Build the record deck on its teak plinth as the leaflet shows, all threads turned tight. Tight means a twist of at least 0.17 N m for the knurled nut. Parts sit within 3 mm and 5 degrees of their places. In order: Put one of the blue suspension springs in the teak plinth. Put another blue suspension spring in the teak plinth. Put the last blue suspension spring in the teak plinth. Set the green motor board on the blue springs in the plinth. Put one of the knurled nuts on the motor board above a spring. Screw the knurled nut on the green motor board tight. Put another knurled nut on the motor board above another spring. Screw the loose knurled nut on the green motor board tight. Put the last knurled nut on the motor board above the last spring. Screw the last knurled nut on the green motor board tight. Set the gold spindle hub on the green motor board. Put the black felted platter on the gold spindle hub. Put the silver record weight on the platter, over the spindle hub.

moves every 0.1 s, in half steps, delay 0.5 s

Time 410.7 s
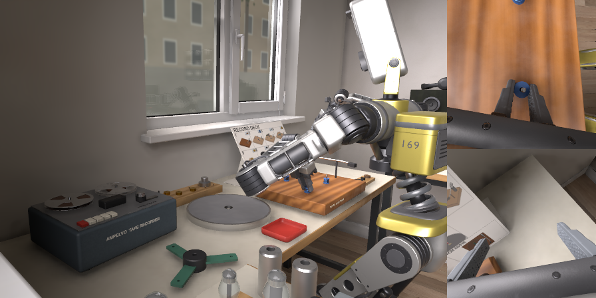C511 R627559670476583550590500543110e703532611 L585600555539588527558500418022e525569482

L502496499
L500482500
L500466500
L500460500
L500464500
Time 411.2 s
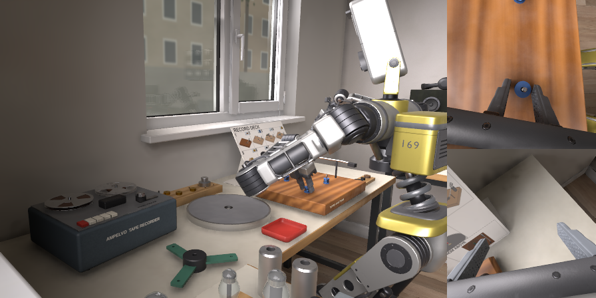C511 R627559670476583550590500543110e703532611 L584600555538588528558501418034e525569482

L500478500
hold
hold
hold
Le494490501
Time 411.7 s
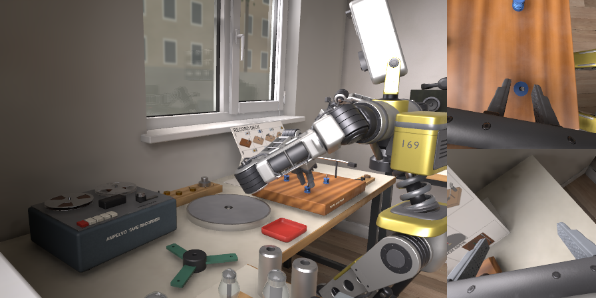C511 R627559670476583550590500543110e703532611 L584593555538588528558501418034e523566484

Le480468501
L500500500e475452503
Le475446503
Le476444505
Le479444506
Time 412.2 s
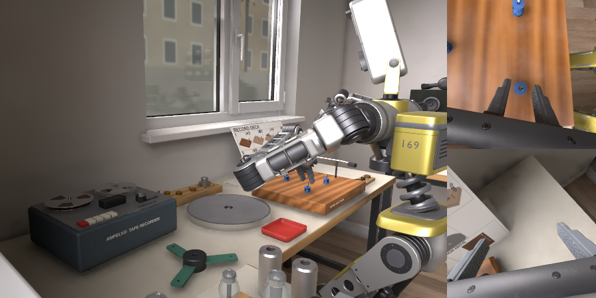C511 R627559670476583550590500543110e703532611 L584591555538588528557501418034e523565485

Le484446508
Le486446507
hold
hold
hold
